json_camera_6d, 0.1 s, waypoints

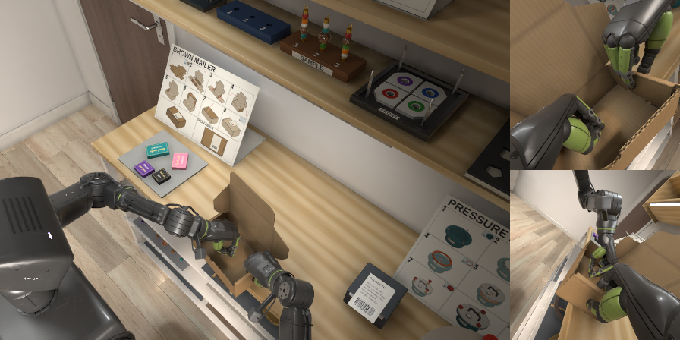R -7 292 1109, -14 42 90, -59 -76 27, 0, tips 16 36 123, 16 54 124, 7 44 63, -11 43 56, -22 42 51. L -72 243 1195, 12 70 70, -91 37 -21, 0, tips 15 -40 120, 24 -47 125, 4 -46 122, -10 -42 61, -21 -40 55. Base. Camera 1876, 0 -66 -75
{"right": {"position": [-0.007, 0.292, 1.109], "rotation": [-0.795, 0.494, -0.353, -0.591, -0.761, 0.267], "gripper": 0.000, "thumb": [0.016, 0.036, 0.123], "index": [0.016, 0.054, 0.124], "middle": [0.007, 0.044, 0.063], "ring": [-0.011, 0.043, 0.056], "little": [-0.022, 0.042, 0.051]}, "left": {"position": [-0.072, 0.243, 1.195], "rotation": [0.405, 0.613, -0.679, -0.906, 0.370, -0.207], "gripper": 0.000, "thumb": [0.015, -0.040, 0.120], "index": [0.024, -0.047, 0.125], "middle": [0.004, -0.046, 0.122], "ring": [-0.010, -0.042, 0.061], "little": [-0.021, -0.040, 0.055]}, "base": [0.000, 0.000, 0.000]}

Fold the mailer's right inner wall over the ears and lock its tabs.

{"right": {"position": [-0.008, 0.292, 1.113], "rotation": [-0.794, 0.496, -0.351, -0.592, -0.764, 0.259], "gripper": 0.000, "thumb": [0.019, 0.057, 0.115], "index": [0.019, 0.039, 0.117], "middle": [0.007, 0.044, 0.064], "ring": [-0.010, 0.042, 0.057], "little": [-0.022, 0.042, 0.051]}, "left": {"position": [-0.077, 0.253, 1.207], "rotation": [0.413, 0.616, -0.671, -0.905, 0.359, -0.227], "gripper": 0.000, "thumb": [0.014, -0.039, 0.120], "index": [0.025, -0.051, 0.126], "middle": [0.003, -0.053, 0.127], "ring": [-0.010, -0.042, 0.061], "little": [-0.021, -0.040, 0.055]}, "base": [-0.001, 0.000, 0.000]}
